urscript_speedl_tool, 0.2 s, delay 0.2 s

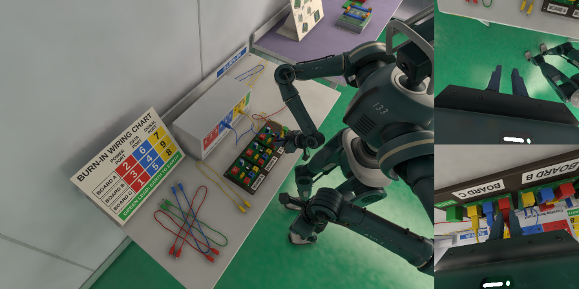R 296 990 695, -58 70 43, -60 -1 -80, 13. L 248 765 227, -7 100 5, 65 1 76, 22. Base. Camera 1055, 1 82 57, 100 -1 0

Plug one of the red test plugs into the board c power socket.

speedl(in_tool([-0.002, -0.002, -0.005, 0.00, 0.00, 0.00]), a=5) # right
rq_move(190) # right
speedl(in_tool([0.000, 0.000, 0.000, 0.00, 0.00, 0.00]), a=5) # left
rq_move(203) # left
set_base([0.000, 0.000, 0.00])
